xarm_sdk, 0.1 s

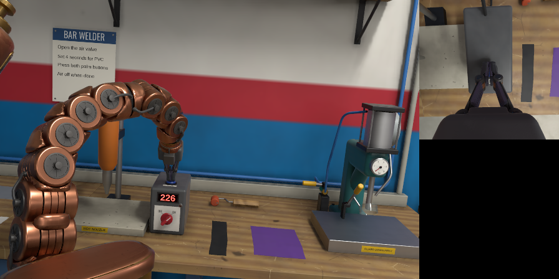R 251 -512 1056, 36 -36 -86, -71 -71 0, 1. Camera -770 313 1423, 71 -68 -18, -68 -73 7
arm.set_servo_cartesian([251.3, -512.4, 1056.3, -179.9, -30.2, -45.0])
arm.set_gripper_position(10)

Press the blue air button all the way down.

arm.set_servo_cartesian([242.8, -505.0, 1089.2, -179.7, -29.7, -45.2])
arm.set_gripper_position(364)
